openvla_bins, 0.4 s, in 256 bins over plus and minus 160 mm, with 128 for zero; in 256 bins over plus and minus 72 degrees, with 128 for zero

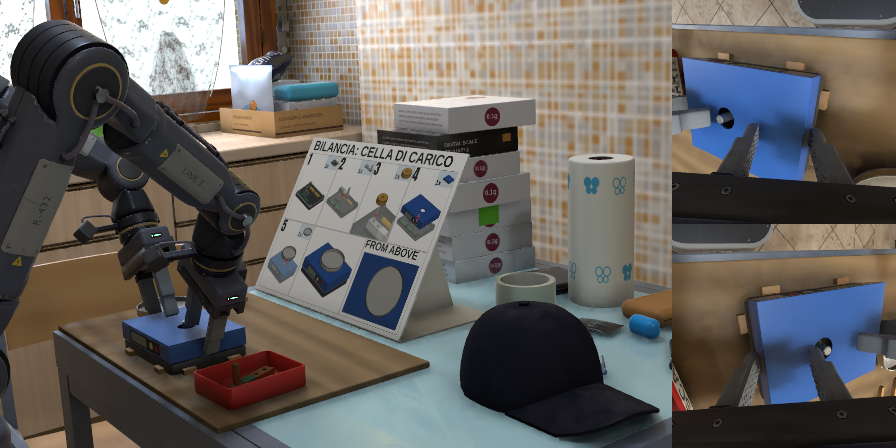R -188 151 1352, -21 81 55, -54 -57 62, 49. L -260 134 1455, 32 93 -19, -49 33 81, 49. Base. Camera 465, -5 -98 -20

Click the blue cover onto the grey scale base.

128 131 129 128 128 128 111 128 131 128 128 128 128 112 128 128 128
